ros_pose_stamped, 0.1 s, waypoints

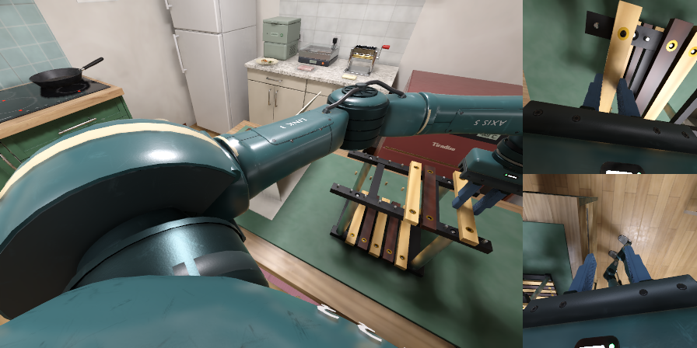R 388 -391 322, 0 1 -100, -73 -68 0, 46. L 600 65 215, 0 0 -100, -44 90 0, 23. Base. Head 57 43. Camera 74 70 569, 40 62 -68, 84 -54 0
right_pose: {position: {x: 0.3877, y: -0.3913, z: 0.3216}, orientation: {x: -0.918, y: 0.397, z: 0.004, w: 0.003}}
right_gripper: {position: 0.0455}
left_pose: {position: {x: 0.5998, y: 0.0647, z: 0.2154}, orientation: {x: 0.225, y: -0.974, z: 0.000, w: 0.001}}
left_gripper: {position: 0.0230}
base: {forward: 0.0000, left: 0.0000, turn_left: 0.000}
head: {pan: 0.999, tilt: 0.750}

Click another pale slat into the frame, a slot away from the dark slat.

right_pose: {position: {x: 0.3877, y: -0.3912, z: 0.3221}, orientation: {x: -0.919, y: 0.395, z: 0.004, w: 0.003}}
left_pose: {position: {x: 0.6002, y: 0.0649, z: 0.2103}, orientation: {x: 0.227, y: -0.974, z: 0.000, w: 0.000}}
left_gripper: {position: 0.0000}
base: {forward: 0.0002, left: -0.0003, turn_left: 0.000}
head: {pan: 0.997, tilt: 0.749}
